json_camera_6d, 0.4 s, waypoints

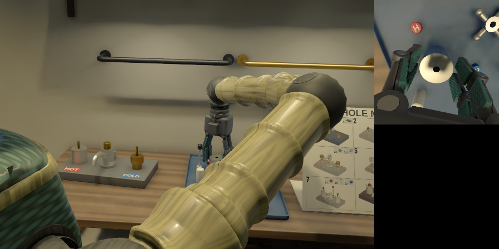R 100 110 1246, -3 95 31, 87 17 -46, 58. Base. Camera 536, 2 -95 -30
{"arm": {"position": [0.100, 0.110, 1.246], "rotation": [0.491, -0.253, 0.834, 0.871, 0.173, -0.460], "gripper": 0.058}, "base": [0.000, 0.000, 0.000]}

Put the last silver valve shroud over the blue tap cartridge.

{"arm": {"position": [0.099, 0.108, 1.246], "rotation": [0.494, -0.254, 0.832, 0.869, 0.166, -0.465], "gripper": 0.038}, "base": [0.000, 0.000, 0.000]}
